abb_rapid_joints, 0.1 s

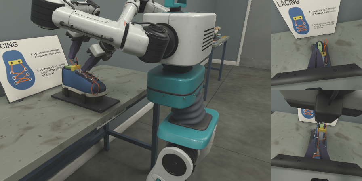R joints 117 -11 -106 104 -112 84 -60, 452 104 1033, 73 -1 -68, -2 -100 -1, 20. L joints 109 32 -95 109 74 -81 -103, 546 101 1081, 56 -2 -83, -3 -100 0, 2. Torso joints 376. Base. Camera -227 812 1301, 46 -81 -37, -86 -50 1
T_ROB_R: MoveAbsJ [116.8,-11.2,-106.0,103.6,-111.8,84.4,-60.1], vmax, fine, tool0;
T_ROB_R: g_MoveTo 19.6;
T_ROB_L: MoveAbsJ [109.5,32.5,-95.2,108.9,73.9,-80.9,-103.0], vmax, fine, tool0;
T_ROB_L: g_MoveTo 1.9;
Set_torso [375.9];
Set_base [0.0,0.0,0.0];

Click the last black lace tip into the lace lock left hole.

T_ROB_R: MoveAbsJ [117.0,-9.9,-105.7,102.0,-111.1,83.4,-62.7], vmax, fine, tool0;
T_ROB_L: MoveAbsJ [109.1,30.6,-93.9,102.6,80.6,-82.8,-108.6], vmax, fine, tool0;
T_ROB_L: g_MoveTo 0.0;
